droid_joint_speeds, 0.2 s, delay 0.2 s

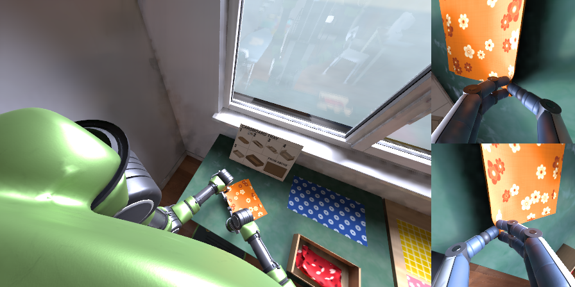R joints -51 -20 98 19 -78 89, 240 -49 51, 28 -24 -93, 70 -61 37, 0, tips 0 -15 143, 12 -3 144, -12 -3 144. L joints -21 -10 90 -6 -97 -20, 373 104 49, 27 -24 -93, -70 61 -36, 0, tips 0 16 143, 12 2 144, -12 4 143. Torso joints 775. Base. Camera 95 32 1010, 50 25 -83, 45 -89 0

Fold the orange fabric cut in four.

[-0.04, 0.01, -0.04, 0.00, 0.05, 0.02, 1.00, 0.000, 0.000, 0.000, 0.000, 0.000, 0.000, 0.000, 0.000, 0.000, -0.03, -0.01, -0.03, -0.03, 0.02, 0.04, 1.00, 0.000, 0.000, 0.000, 0.000, 0.000, 0.000, 0.000, 0.000, 0.000, 0.000, 0.000, 0.000, 0.00]
